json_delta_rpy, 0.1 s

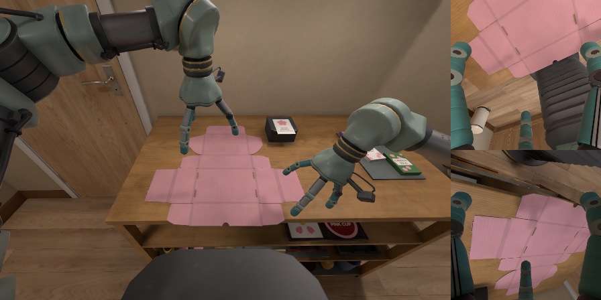R 382 -220 117, -7 36 -93, 19 92 34, 142, tips 0 -82 147, 71 41 147, -71 41 147. L 489 50 253, 0 0 -100, 0 -100 0, 142, tips 0 82 147, 71 -41 147, -71 -41 147. Base. Head -1 42. Camera 110 -3 529, 74 -1 -67, -1 -100 0

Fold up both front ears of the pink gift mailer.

{"right": {"position": {"x": 1.2, "y": 6.9, "z": 1.3}, "rotation": {"roll": -1.7, "pitch": -0.6, "yaw": 1.3}}}
